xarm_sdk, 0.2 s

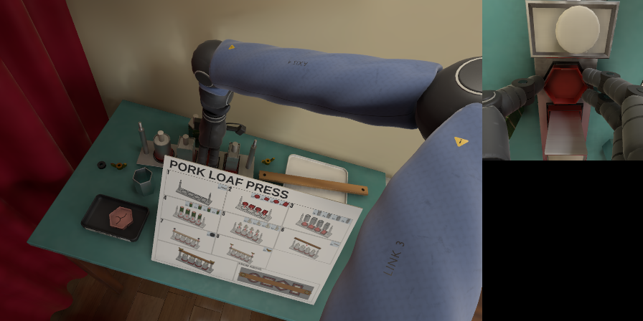R 779 -118 861, 0 0 -100, -100 -2 0, 50, tips 0 -36 176, 15 35 178, -15 38 178. Base. Camera 284 -190 1608, 56 -2 -83, 16 -98 13
arm.set_servo_cartesian([779.1, -117.7, 861.0, 179.9, 0.2, -88.8])
arm.set_gripper_position(280)
arm.move_thumb(0.0, -36.1, 176.3)
arm.move_index(15.2, 35.0, 178.0)
arm.move_middle(-15.2, 38.0, 178.2)
base.move(0.0, 0.0, 0.0)

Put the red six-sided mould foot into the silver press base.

arm.set_servo_cartesian([779.1, -118.3, 856.6, 179.9, 0.2, -88.8])
arm.set_gripper_position(199)
arm.move_thumb(0.0, -27.6, 174.0)
arm.move_index(15.2, 28.4, 176.9)
arm.move_middle(-15.2, 29.9, 177.0)
